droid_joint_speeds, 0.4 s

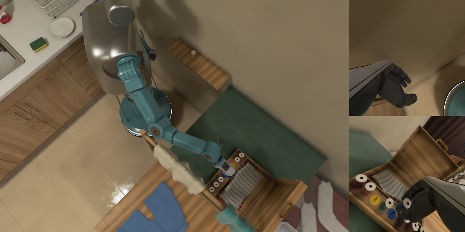R joints 18 48 29 63 20 -63 20, 401 -754 907, 4 -5 -100, 54 -84 6, 20, tips 15 27 124, 21 63 125, 4 62 126. L joints 2 34 -66 65 -11 -39 118, 163 293 513, -26 -21 -94, -72 -60 34, 30, tips 15 -24 124, 21 -69 125, 4 -69 125. Torso joints 345. Base. Camera 161 -876 2226, 4 35 -94, 97 -25 -6

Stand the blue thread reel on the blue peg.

[0.01, 0.01, 0.00, -0.06, -0.01, 0.04, -0.01, 0.95, 0.000, 0.000, 0.000, 0.000, 0.000, 0.000, 0.000, 0.000, 0.000, 0.00, 0.00, 0.00, 0.00, 0.00, 0.00, 0.00, 0.69, 0.000, 0.000, 0.000, 0.000, 0.000, 0.000, 0.000, 0.000, 0.000, 0.000, 0.000, 0.000, 0.000]
